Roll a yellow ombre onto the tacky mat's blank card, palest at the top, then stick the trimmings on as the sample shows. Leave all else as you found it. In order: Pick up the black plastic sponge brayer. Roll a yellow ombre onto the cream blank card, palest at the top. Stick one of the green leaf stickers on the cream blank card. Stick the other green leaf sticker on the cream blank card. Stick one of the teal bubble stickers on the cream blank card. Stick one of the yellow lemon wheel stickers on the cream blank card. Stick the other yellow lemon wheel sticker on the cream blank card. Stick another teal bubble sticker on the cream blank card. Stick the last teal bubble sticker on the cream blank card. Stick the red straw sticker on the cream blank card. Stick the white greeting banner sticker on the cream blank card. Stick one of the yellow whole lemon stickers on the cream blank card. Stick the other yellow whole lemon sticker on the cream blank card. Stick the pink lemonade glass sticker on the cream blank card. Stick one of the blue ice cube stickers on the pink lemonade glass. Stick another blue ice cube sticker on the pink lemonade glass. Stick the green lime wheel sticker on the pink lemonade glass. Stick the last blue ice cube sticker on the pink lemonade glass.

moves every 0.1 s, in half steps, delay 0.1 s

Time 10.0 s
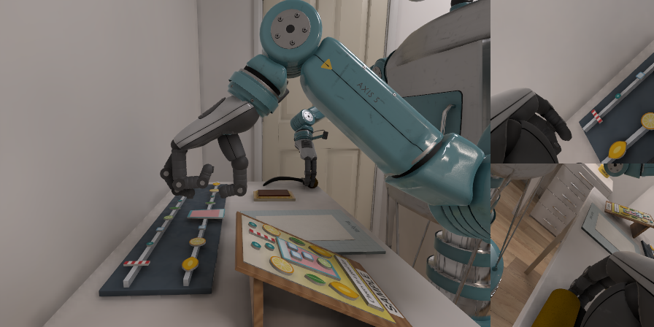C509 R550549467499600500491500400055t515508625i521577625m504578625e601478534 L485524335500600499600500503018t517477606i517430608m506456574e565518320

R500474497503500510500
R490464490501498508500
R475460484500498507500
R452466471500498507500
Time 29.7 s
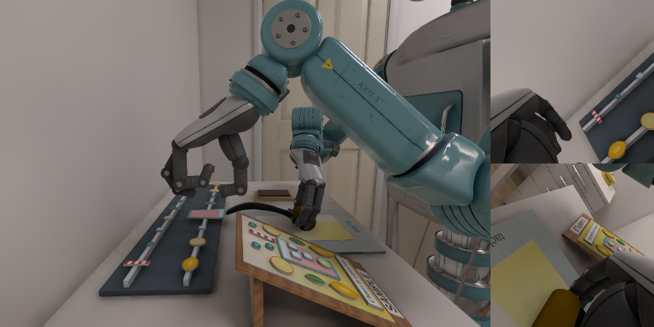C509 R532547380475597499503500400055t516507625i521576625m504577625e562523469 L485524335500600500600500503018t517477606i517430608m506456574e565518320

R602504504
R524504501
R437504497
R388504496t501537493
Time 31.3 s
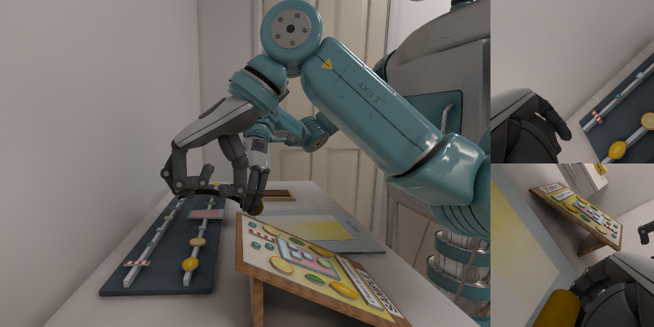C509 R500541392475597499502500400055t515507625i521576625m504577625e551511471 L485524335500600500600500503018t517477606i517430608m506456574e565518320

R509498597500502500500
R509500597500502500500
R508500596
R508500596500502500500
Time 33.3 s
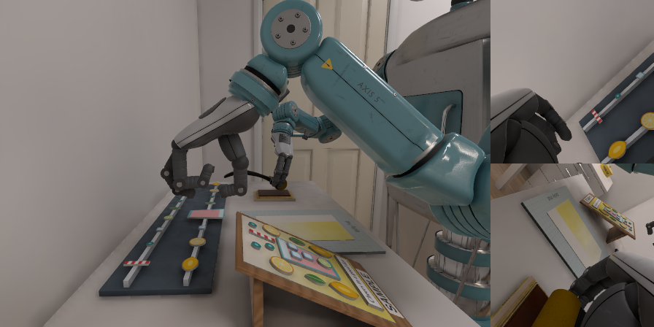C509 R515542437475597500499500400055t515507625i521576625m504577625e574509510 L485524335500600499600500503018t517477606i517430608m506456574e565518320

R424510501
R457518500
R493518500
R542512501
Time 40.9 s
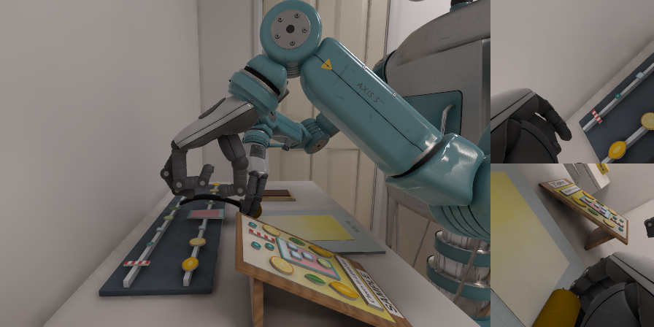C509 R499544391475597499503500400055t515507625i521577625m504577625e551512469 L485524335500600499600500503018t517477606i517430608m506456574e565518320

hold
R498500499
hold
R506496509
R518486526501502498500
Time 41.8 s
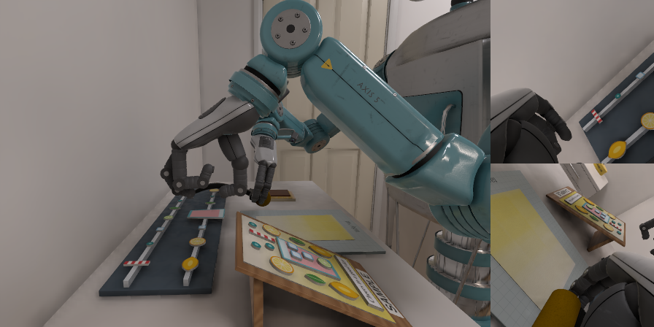C509 R508541405478598500500500400055t515507625i521577625m504577625e557514484 L485524335500600500600500503018t517477606i517430608m506456574e565518320

R563500593500504490500 L500502507
R563502593500504490500 L497506520
R563502593499504492500 L495512536
R562502594499504492500e572484584 L491516551e495500514
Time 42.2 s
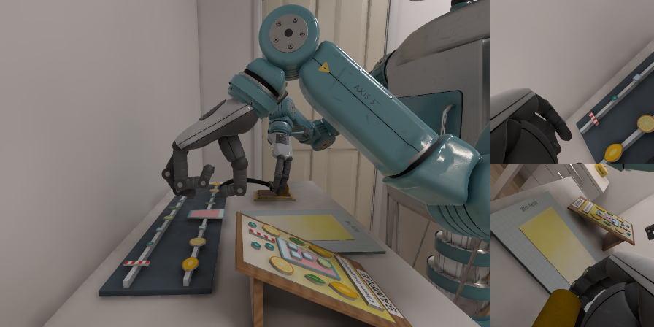C509 R522541425484599500497500400055t515507625i521577625m504577625e570513502 L485525339500600500600500503018t517477606i517430608m506456574e565519322

R562502594502504491500 L491520561e493496510
R561502591502504491500 L491520566e491492506
R561500591500504490500 L491520566e490492510
R563502593499504492500 L492520564e487490510
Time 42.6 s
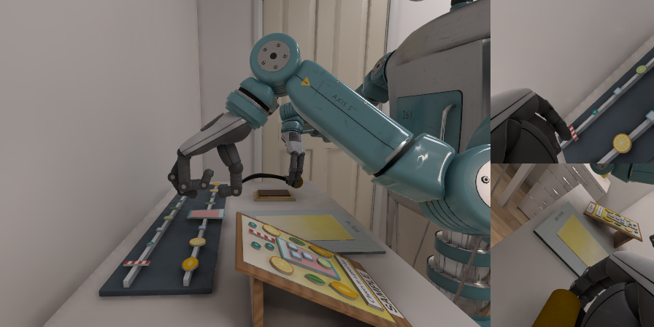C509 R535541444490599500494500400055t515507625i521577625m504577625e586504520 L483529352500600499600500503018t517477606i517430608m506456574e563517324

R560504590499504492500 L492520564e485486506
R558510586499504492500 L492520564e480482503
R549514572500504493500 L490520563e478478506
R536516552502502494500 L490522563e483484520
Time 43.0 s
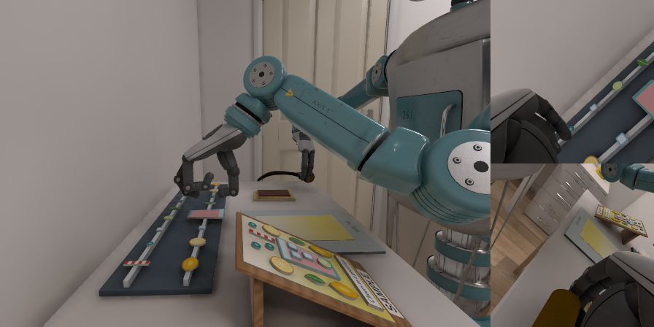C509 R547543462495600500491499400055t515507625i521577625m504577625e600481533 L481534365500600499600500503018t517477606i517430608m506456574e559514325

R520522530502502494500 L489520564e486492535
R508528513500500493500 L492522564
R502528504499500494500 L491520566502500501500
R499518502 L491520566
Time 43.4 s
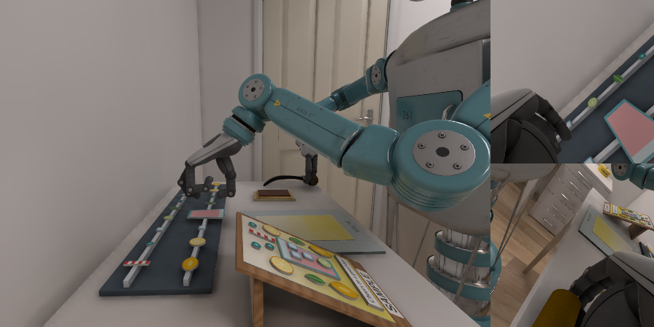C509 R550548466499600500490500400055t515507625i521577625m504577625e601479534 L479538379500600500600500503018t517477606i517430608m506456574e556512334

R500510500t501519498i500488498m500493498 L490520563
Rt500499500i500499500m500500501 L492520564
Ri500501500m500501500 L492520564e484476538
Rt500499500i500502500m500502500 L492520564e477466530
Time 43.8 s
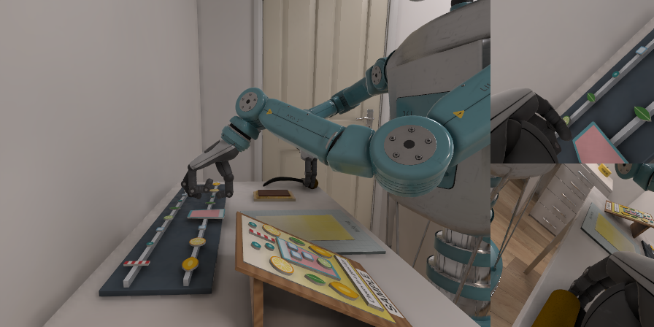C509 R550549466499600500490500400058t515505624i521578626m504578625e601480533 L477542393500600500600500503018t517477606i517430608m506456574e554510344

R499490502t500499500i500502500m500502500 L491520561e476462532
R500472500t500499500i500503500m500503500 L491518561e480462537
R500454500t500495500i500511500m500509500 L491514551e484464535
R503446500t500492500i500514500m500513500 L495512536e491474528
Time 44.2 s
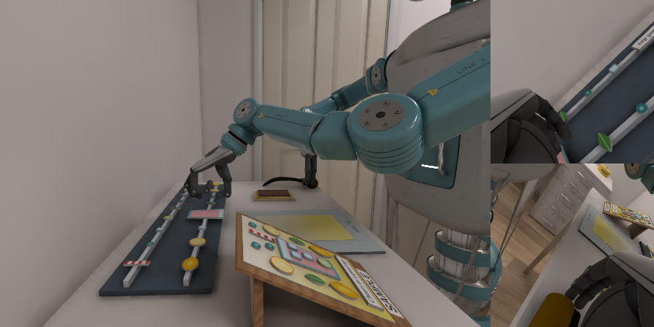C509 R550544466499600500490500400066t515502624i521583626m504583625e601475534 L475546405500600500600500504018t517477606i517430608m506456574e549502351

R500454500t500496500m500511500 L496508522e496486519
Rt499500500
Rt500502500
R500500500
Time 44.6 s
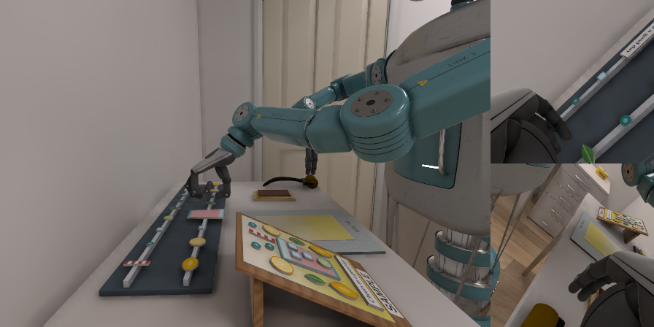C509 R550538466499600500490500400080t515499624i521593626m504594625e599467535 L475547408500600500600500503018t517477606i517430608m506456574e549500354

hold
hold
Rt500499500i499502500m500494499
Rt500496500i497506500m500474491 L502500501
Rt500492500i496509499m501459474
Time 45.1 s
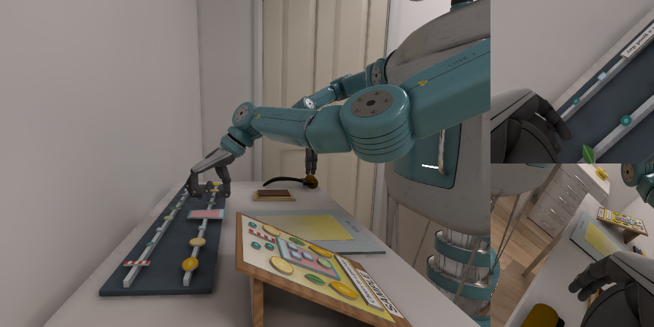C509 R550538466499600500490500400079t515499624i520595626m504589624e599467535 L475547408500600500600500503018t517477606i517430608m506456574e549500354

Rt500490499i495509498m502461460 L500500500
Rm502478461
Rm501492477
hold
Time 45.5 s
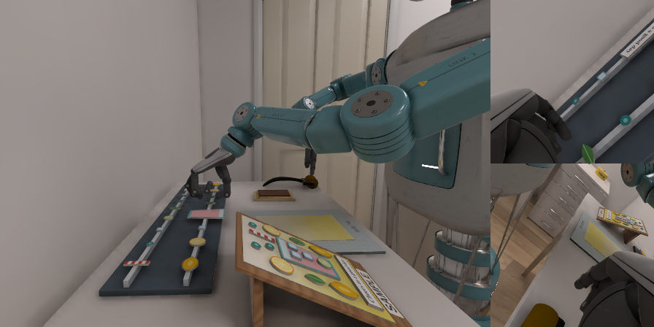C509 R550538466499600500490500400072t515489623i515606624m506545580e599467535 L475547408500600500600500503018t517477606i517430608m506456574e549500354

Rm500499497
Rt500507501i500497501 L502502501
Rt500513502i500492502 L501512506e499496504
Rt500514500i500489502 L502522511e496490509
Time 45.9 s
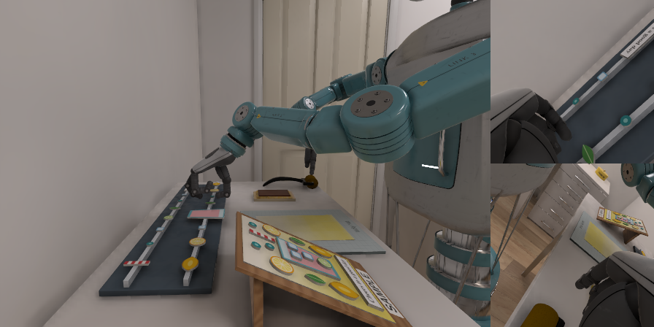C509 R550538466499600500490500400066t515492624i515604624m506543575e599467535 L475547408500600500600500503018t517477606i517430608m506456574e549500354

Rt500512495i500487499 L500520510e497490508
R496500499500502500500t500511489i500489494 L499514504t500497500i500503500e498494503
R478502496500514500500t501511484i500490489 Lt500495500i500505500e496494499
R454504491500526500500t501510487i501489484
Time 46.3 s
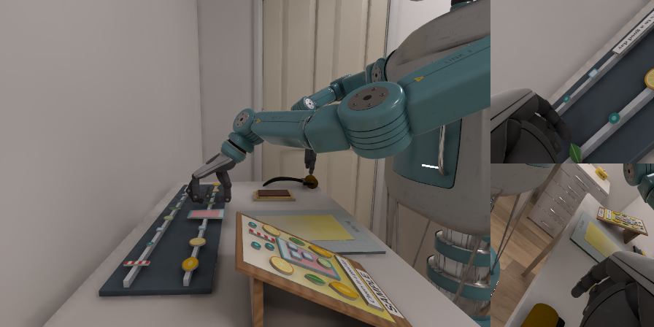C509 R549538466500600500489500401040t515510617i515586622m506543575e600470535 L475551409500600500600500503016t517475606i517432608m506456574e548498355

R424506481500534500500t501511492i501490488 Li501505500
R402508471500538500500t501510497i502490494 Lt500501500i501505500e495492496
R393510462500538500500t500505499i501492498 Lt500503500i501505500
R394510455500538500500 Lt500500499i500501499
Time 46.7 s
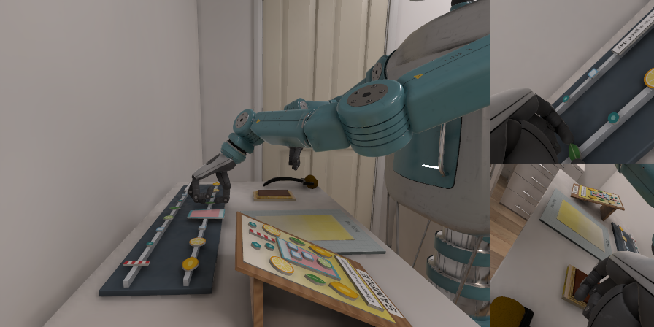C509 R533540461500600500465500406020t517523607i517573608m506543575e593496526 L475551409499600500600501503012t517473606i518436608m506457574e547497354

R399508449502538501500 L503498500t500497499i500502498m500500498
R401508445500538503500i500499500 L504492498m500500497e494492491
R403508442500538503500t501502500 L514480488t501496499i501504498e488488466
R406508439500538503500t500500499i500498500m500500499 L529474474i501505498m501500497e487490440
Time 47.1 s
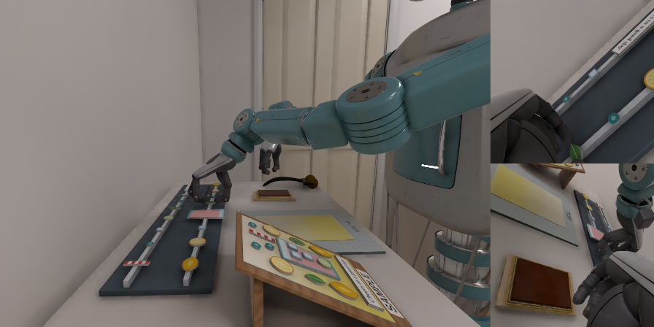C509 R511542450500600500441500419018t516523606i517569607m506543575e577509512 L475550409499600500600501503011t517472606i518436608m506456571e546495351

R408508433502538501500t500501500i500500501 L555478457t500498499i500504499m501500497e495506414
R409510431500538500500t500501500i500499500 L575484441m500500497e506518399
R412510431499538502500i500501500 L586494432t500497498i501505498m500500497e515524396
R413510429500538503500m500500501 L589498432t499497498i501506498m500500497
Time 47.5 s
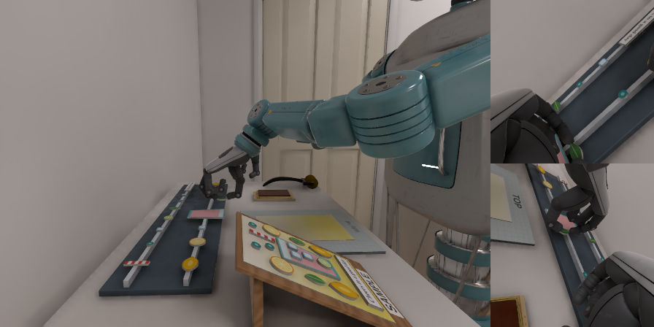C509 R492543436501600500422501438016t517525606i517568608m506543574e563513493 L487546399499600500600501503010t518472607i518436608m506456568e547498332

R415510426500538503500 L589500432t499496498i501506497m500500497
R417508425500538503500 L587500431500500497500i501507497
R417508425500538503500 L587500431m500499498
R417508425502538501500 L586502432t500495498e539506422
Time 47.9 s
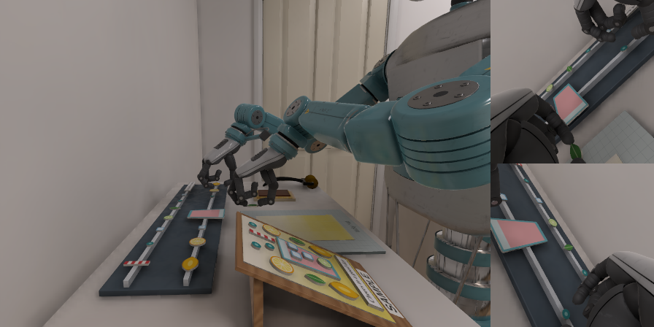C509 R475545420501600500408500461016t517525606i517569608m506543575e551511471 L506545385499600500600501503010t517472607i517436608m506456565e554502313

R419506429502538501500 L583510437m500499498e541504429
R426508432500536503500 L575518441e544506435
R443512447499532502500e470428407 L557524455
R460512467499528502500e478432426 L537524470t499496497
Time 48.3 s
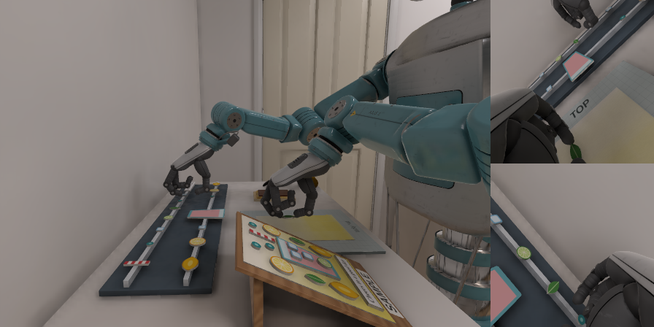C509 R459546405501600500401501487016t517525606i517569608m506543575e542498448 L522548372500600500600500503011t518472607i518436608m506455563e563503300

R476508489500518503500e490458457 L520514487t499498498i501505498m500500501
Lt499499498i501504498m500500502
R499502502 Lm500501503
hold
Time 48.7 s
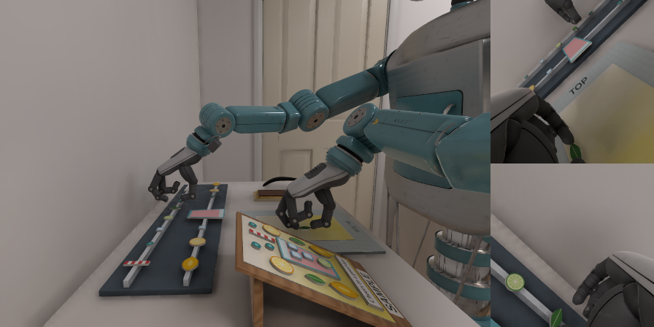C509 R455547402500600500400500497016t517525606i517569608m506543575e541492442 L526550370500600500600500503011t517472606i518436608m506455564e565504298

Lm500500502
R500508497 L497506500
R500520493 L497518500
R500522490 L498522499
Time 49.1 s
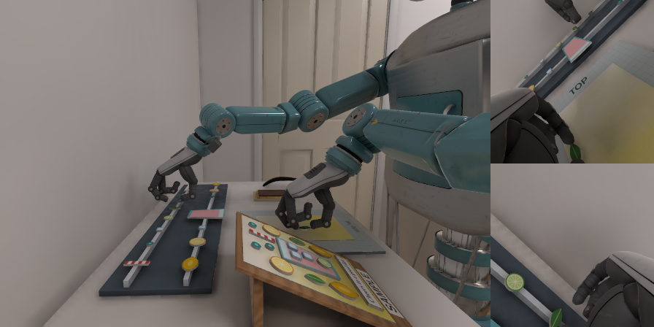C509 R455548402500600500400500497016t517525606i517569608m506543575e541492441 L525551370500600500600500503011t517472606i518436608m506456566e565504298

R499518494e498488489 L498518499
Rt501505500i501495500e497490498 Lt500499499i500502499
R500504503 L500504500t500499500i500500501
Ri500495500 L500500500t500501500i500499500
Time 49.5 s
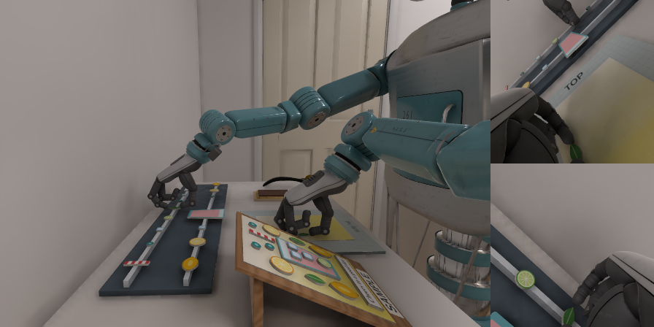C509 R455551401500600500400500497013t517527606i518567608m506543575e541491439 L525554370500600500600500503011t517472606i518436608m506455566e566505298

Rt500498500i500495500 L500494500t500502500i500498500
Ri500499500 L490492500499500504500i500498500
Rt500501499i500498499m500500499 L476494499500500510500i500497500m500501502
R500500500t500504499i501497498m500500497 L473500500499500512500m500501505
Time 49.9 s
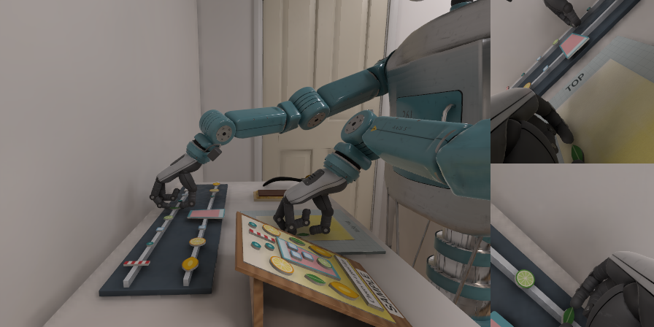C509 R455551401500600500400500497012t517526606i518563608m506543575e541491440 L524553370498600500600502503014t517474606i518434608m506456566e565505298

R500496500t500505498i501495497e495492506 L484506501t500499500m500500506
R508486503m500500497e490500533 L497510500m500500505
R522476511t501506498i501493498m500500497e492518567 L500506500i499501499
R543478523m500500497e499536592 L498500499500500497500
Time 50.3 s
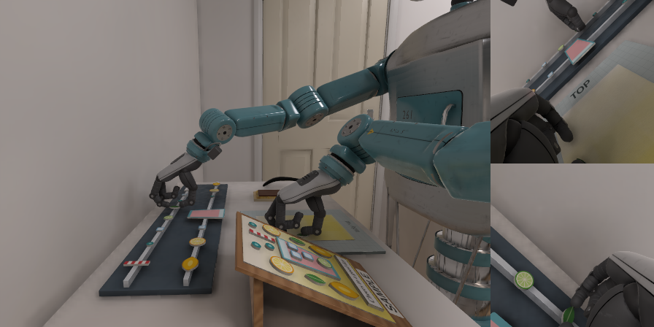C509 R456549402499600500400499497011t517528607i518564608m506543571e540492446 L521554370494600500600506503014t517473606i518432608m506456573e566505299

R561484536i501493497m500500497e508542606 L498492499502500491500
R575488547m500500497 L494480498501500488500t501497501i501504500m500500501
R585492549 L481468496t501496500i501505500
R591498549m500500497 L459464491
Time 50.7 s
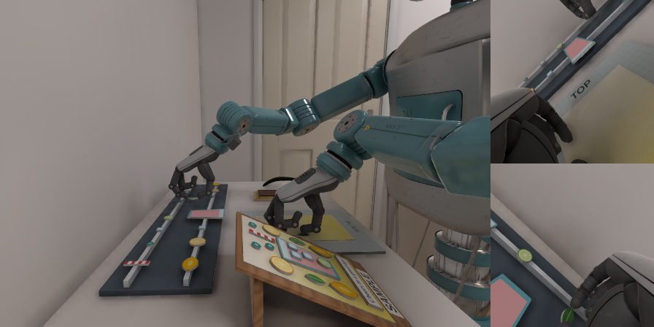C509 R469545409499600500400499497010t518528607i518563608m506543567e543500468 L520551369500600500600500503011t517472606i518435608m506457574e564503299

R595500539 L429472481t500499500i499500500e478468499
R600500527 L404480475t500500499i500502499m500500499
R601500509t499506497m500501498e528520546 L393488472t500500501i500501500m499500500
R602500491 L390496473t500501500
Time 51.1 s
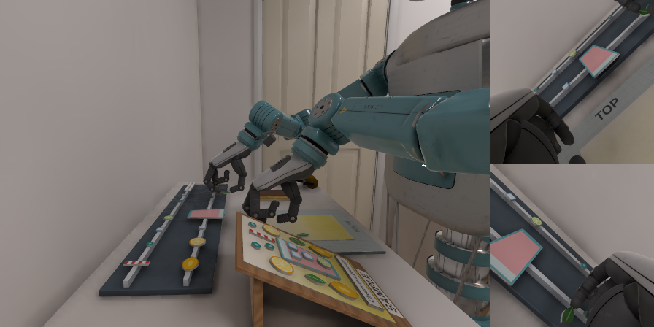C509 R489545416499600500400499497011t518528607i518563608m506543565e550506482 L504546365500600500600500503007t518469606i518438607m506457574e559497299

R598500473 L390500473m500500501
R591500456 L390500473t500499500
R585500441 L392500471t500497499i500503499m500500499e470480537
R578504433 L392502471t501494498i501505498m500500497e466478545
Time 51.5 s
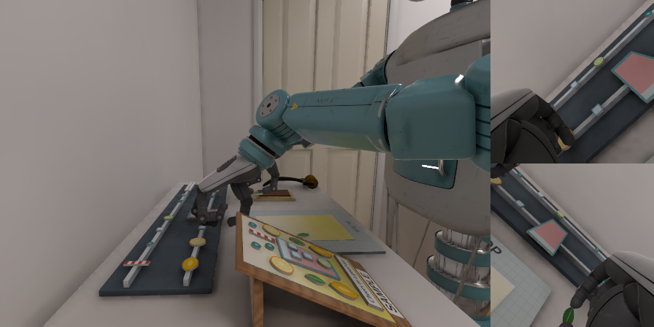C509 R509545410499600500400499497011t517528607i518564608m506544563e553512479 L481545360501600500600499503007t518469606i518438608m506457574e553494306

R567512431 L395504473t500499500i500499500m500499500
R557522435 L405506476i500498501m500500502
R539522449 L429508481m500500502
R524520468e503508472 L454508488
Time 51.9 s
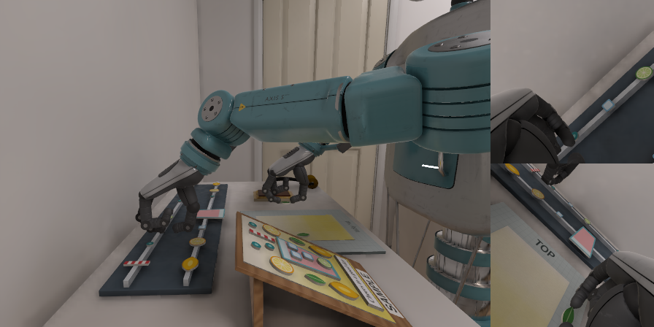C509 R523548396499600500400499497011t517528607i518564608m506544563e555517467 L461546354500600500600500503005t518467606i518438607m506457574e547490318

R511512486 L478506493
hold
hold
R499510502 L500512507
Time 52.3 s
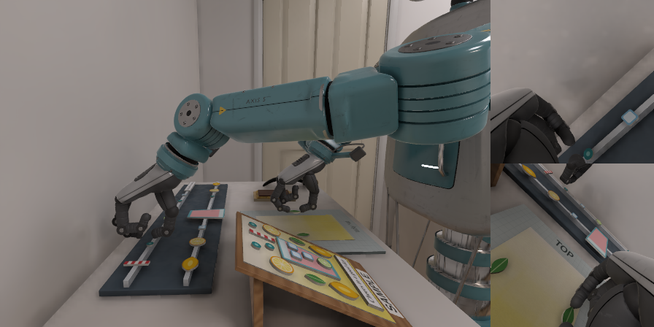C509 R525550393500600500400500497011t517528607i518564608m506544563e555517466 L457547353500600500600500503005t518468606i518438608m506457574e546490320

R496522502 L499522512
R498522503 L500522510
R499514502t500504497i501495498 L499514504t500498500i500503500
Rt500502499i500498499 Lt500495500i500505500
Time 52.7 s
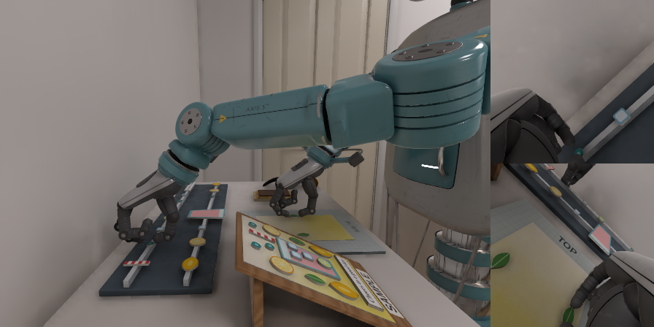C509 R524554394500600500400500497011t517528607i518564608m506544563e556518467 L456550355500600500600500503005t518468606i518438608m506457574e546491323

Rt500499500i500501500 Li500505500
R500496500t500498500i500501500 Lt500501500i500505500
R498492499t500497500i500502500 Lt500502500i500505500
R484490498500500507500t500498500i500503500m500500502 Lt500500499i500501499
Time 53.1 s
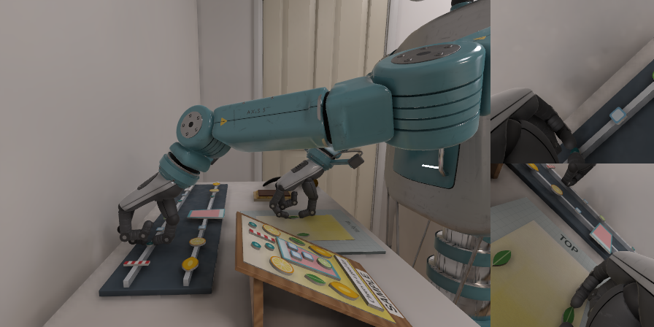C509 R524554394500600500400500497013t517527607i518565608m506544563e556518467 L456551355500600500600500503001t517466607i518444608m506457574e545491323

R471496496499500512500t500499500m500499506 Lt501497498i501502498m500500498
R477504498500500510500t500501500m500498507 L503498500t501495497i501504496m500500497
R491508498m500499507 L503492500i501505497m500500497
R500508500m500500505 L510486503500504500500t500494498i501506497m500500497
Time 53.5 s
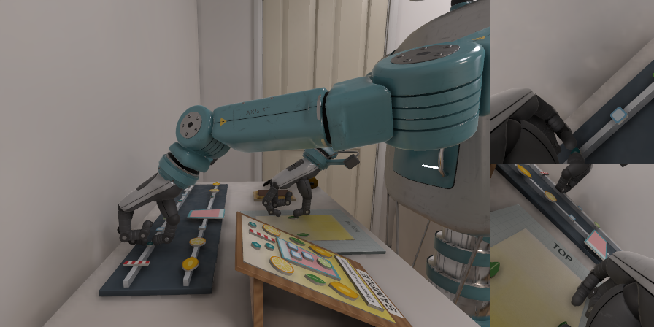C509 R520553393494600500400494497014t517526607i518567608m506543569e555517466 L457551355500600500600500503001t518466606i519444608m506457572e546491322

R500504500m500501503 L521480508500508500500m500500497
R497494500500500493500 L538478516500508500500m500500497
R496482502500500487500t500498500i499502499 L554480521500508500500m500500497
R489470512500500490500t500497500 L564488525500510500500e518502453
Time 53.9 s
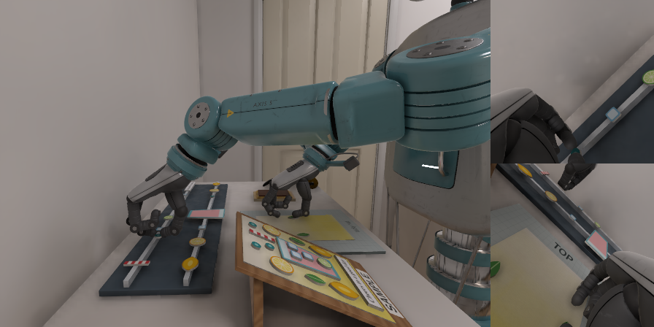C509 R520553393497600500400497497014t517526607i517567608m506543573e555517466 L462547357499600500600501499001t517466607i519444608m506457568e548492315

R476464525t500498500m500500501 L565494527501510498500t501494497m500500497
R452470547i500501500e483472540 L565498527500510497500
R433478565 L565502527500510497500m500500497
R424488578 L566502525500510500500
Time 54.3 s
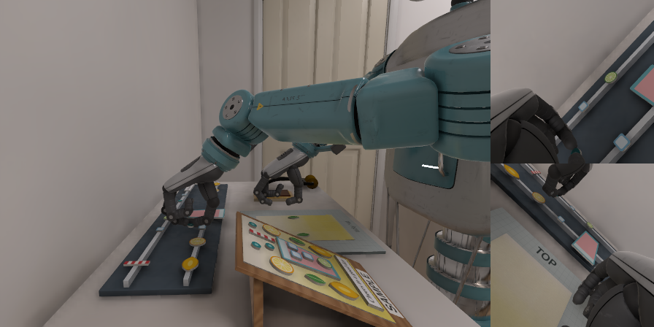C509 R513546400500600500400500497017t517524607i517569607m506543574e552512473 L476545362500600500600500491001t518466607i519444608m506456565e552493307

R421496578 L565502524500510500500
R421500578 L566500525501510498500m500499499
R421500578 L565500527501510498500
R420500580e497472543 L565502527498510499500e511504486
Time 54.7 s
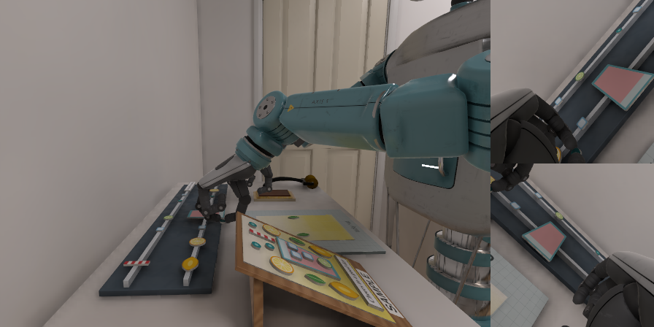C509 R496545416500600500400500497017t517524607i517570607m506543574e552507485 L490545368499600500599501484001t518466607i519444608m506456563e556496302

R421500578e497472538 L564506525498510499500
R423502575e497476528 L559514525501510498500
R431506568 L554522521501508498500
R446508555 L541522516500508500500
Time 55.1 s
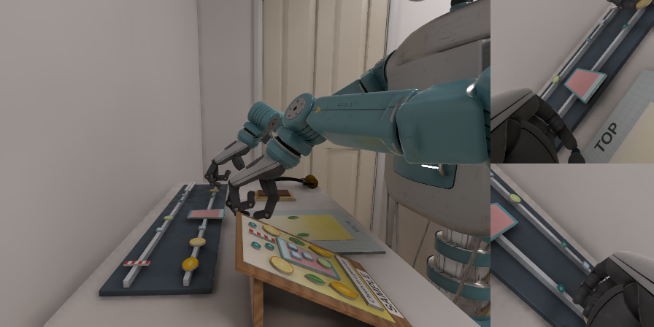C509 R480546432500600500400500497017t517524607i517570607m506543574e551502491 L503547373500600500597500477001t518466607i519444608m506456563e559498300

R462508537 L527518510500508500500
R480506520 L514510505
hold
hold
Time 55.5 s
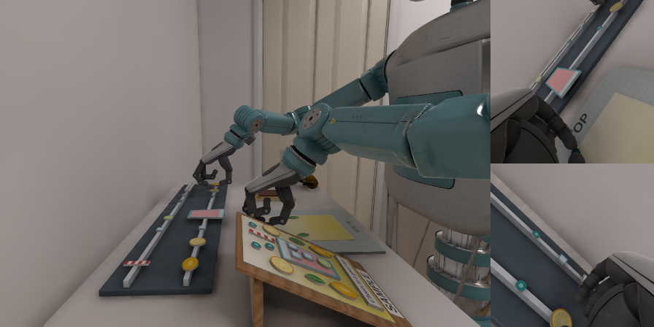C509 R473547439500600500400500497017t517524607i517570607m506543574e551501491 L508550375500600500596500473001t518466607i519444608m506456563e560499300

hold
hold
L500500500
R501500498
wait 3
R500512500 L499512502
